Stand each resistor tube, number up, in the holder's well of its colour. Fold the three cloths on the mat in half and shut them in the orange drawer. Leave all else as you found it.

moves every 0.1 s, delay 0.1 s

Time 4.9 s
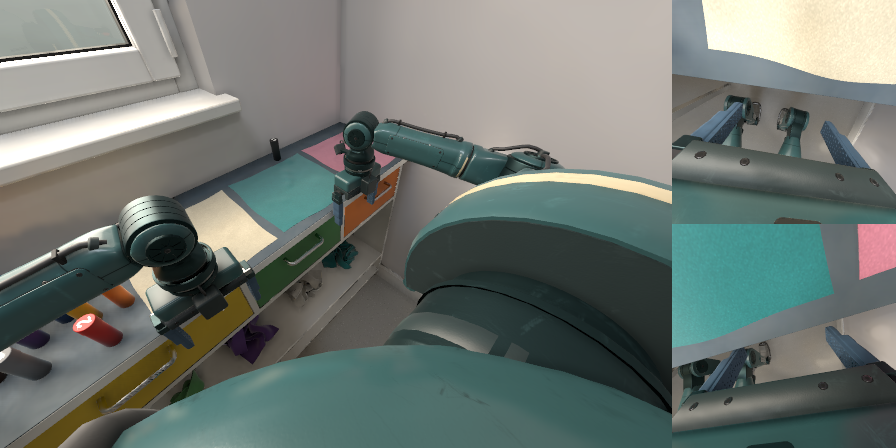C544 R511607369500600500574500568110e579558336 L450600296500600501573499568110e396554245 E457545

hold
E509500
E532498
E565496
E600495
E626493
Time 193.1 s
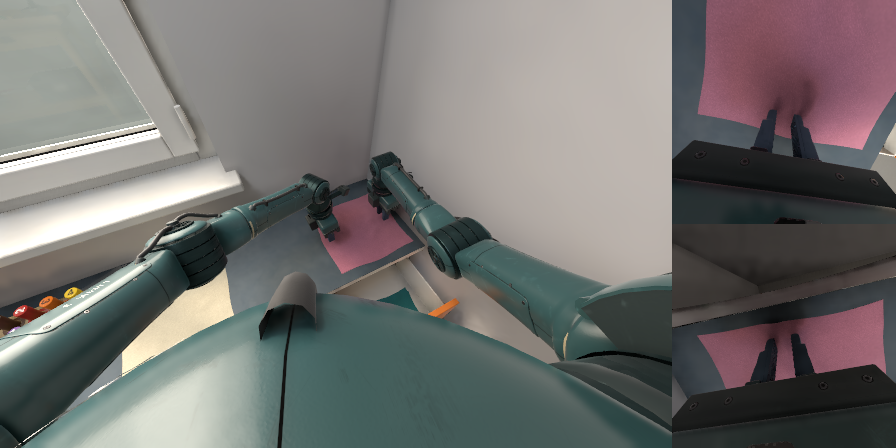C551 R537653380514599508546500411018e551584306 L493652360515599508546500411018e445574296 E492552

hold
hold
R502505498499501500493 L501504498500500500493
hold
hold
hold
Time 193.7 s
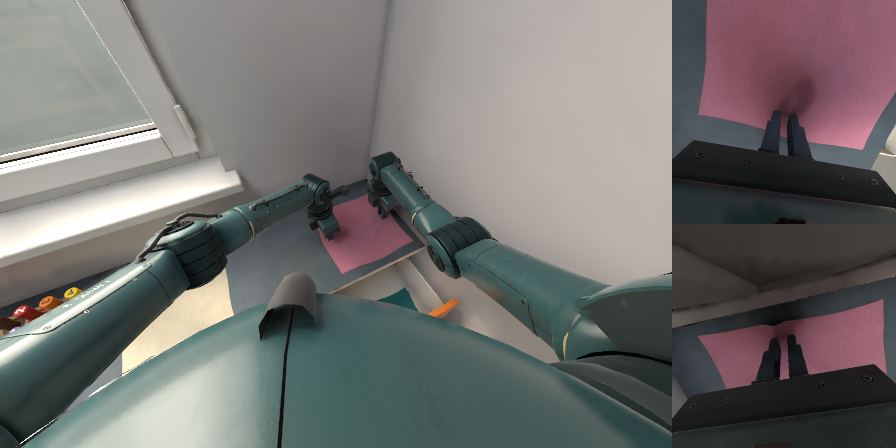C551 R538653380514599507546500411011e551584306 L493652360515599508546501411010e445574296 E492552

R502505498499500499494 L500504499499500500495
R502505498499500499494 L500504499499500500495
hold
L499503500
hold
L499504500
hold
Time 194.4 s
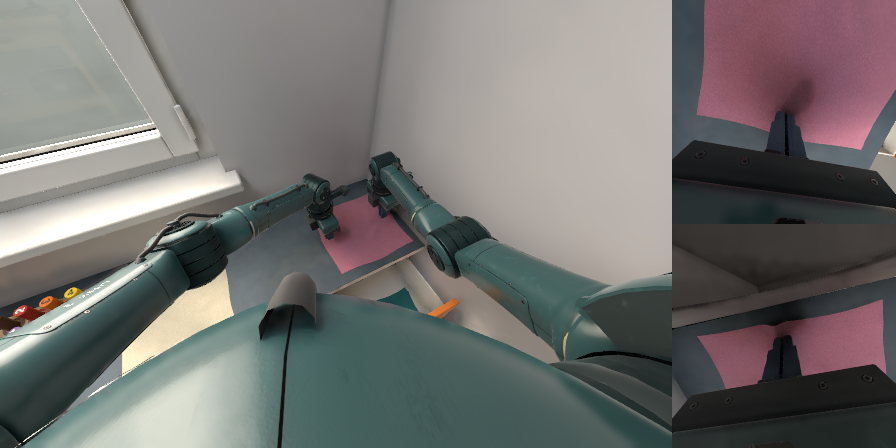C551 R538653380515599507546500411002e550584306 L493652360515599508546500411002e445574296 E492552

R501506498
hold
hold
R501505498
hold
hold
hold
hold
R501506498
hold
hold
R501505498
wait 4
R501506498
hold
hold
R501505498
hold
hold
hold
R501506498
hold
hold
R501505498
hold
hold
hold
R501506498
hold
hold
R501505498
hold
hold
hold
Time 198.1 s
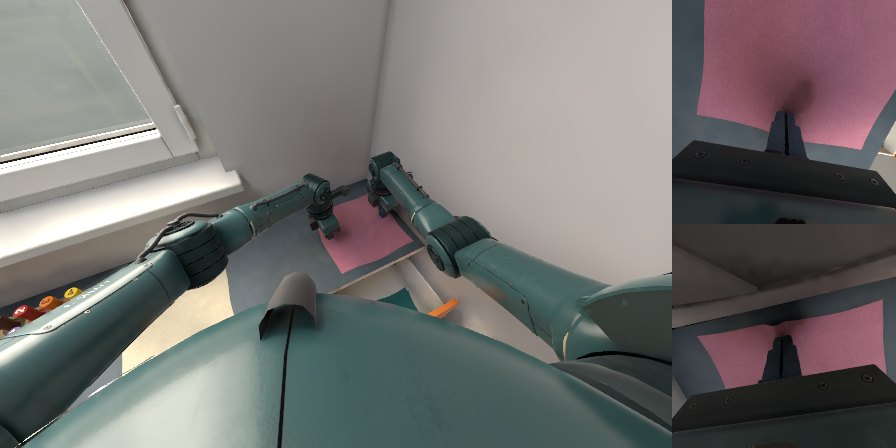C551 R538653380515599507546500411002e550584306 L493652360515599508546500411002e445574296 E492552

R501506498
hold
hold
R501505498
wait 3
R501506498
hold
hold
R501504498 L499502500
R501502498500500500500 L499501500
R501498498 L499497500
R501494497500500501500 L499493500501500501500
R500490499501500501500 L500490500502500501495
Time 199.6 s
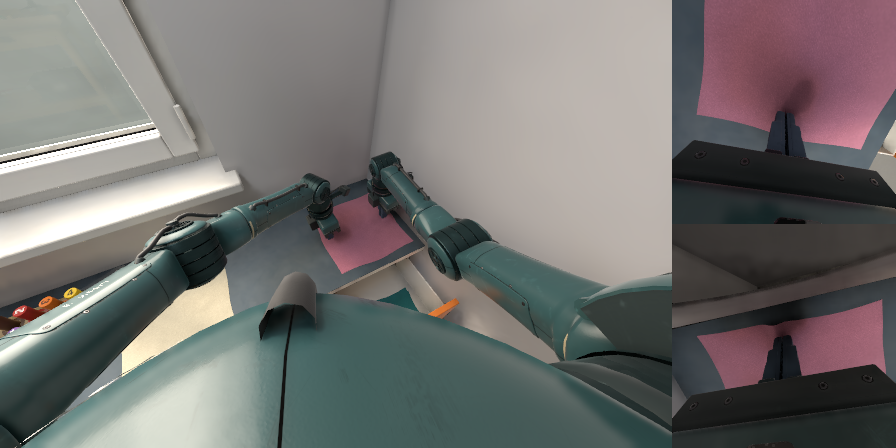C551 R538653379515599507546500411001e551585305 L493652359515599508546500411001e445574296 E492552

R500489499 L500489499
R499489500501500500500 L500489500501500500500
R499490500501500500500 L500490500501500501500
R500493500501500501500 L501493500
R501496499 L500496500
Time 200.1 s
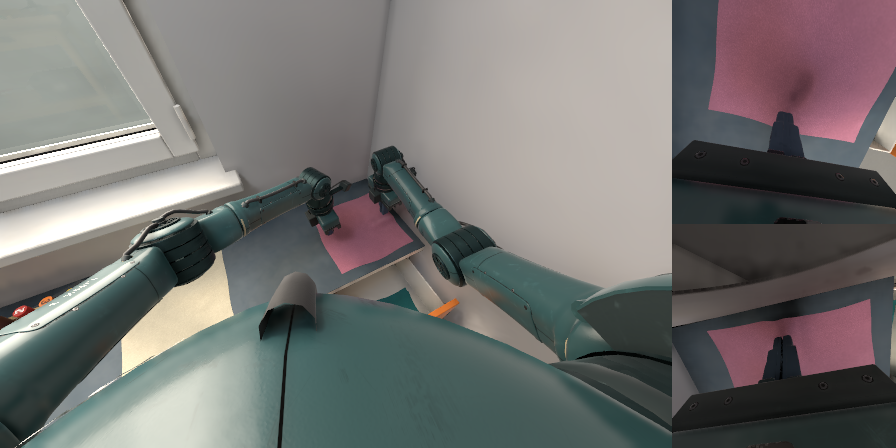C551 R537647379514599509546502411001e553587303 L493646359513599510546503411000e440573297 E492552

R500498500
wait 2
L500500500
hold
R500499500 L500499500
Re502507499 Le495504501
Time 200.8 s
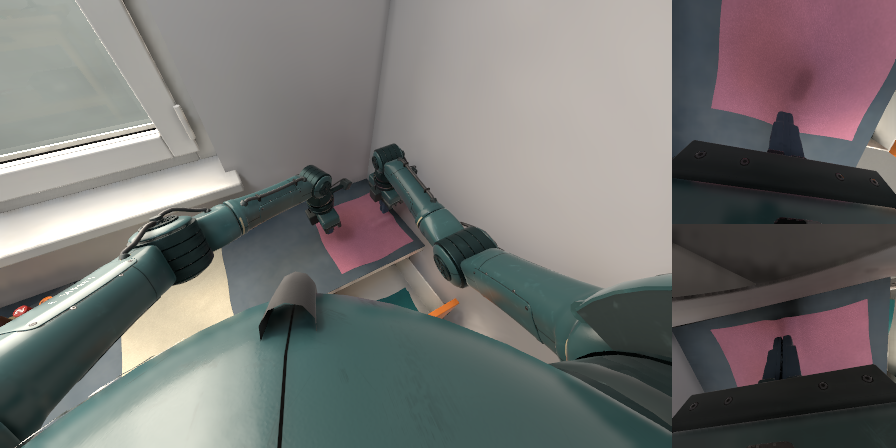C551 R537646379513599510546502411001e554587303 L493645359513599510545503411000e440573297 E492552

Re503514500 Le493508502
Re503517500 Le492511503
R500500500e503516501 Le493511503
Re502515501 L500500500e494511502
Re502513501 L500501500e495510502
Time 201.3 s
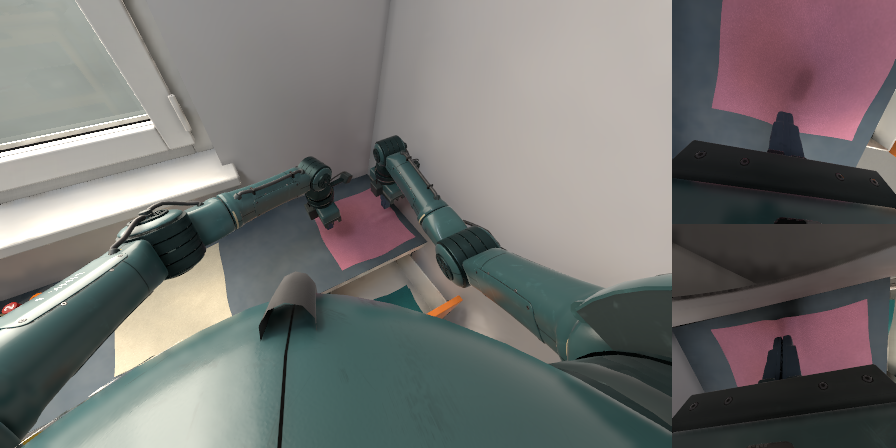C551 R537640379513599510546503411001e555587303 L493638359513599510546503411000e437570298 E492552

R500500500 Le497506502
hold
hold
hold
hold
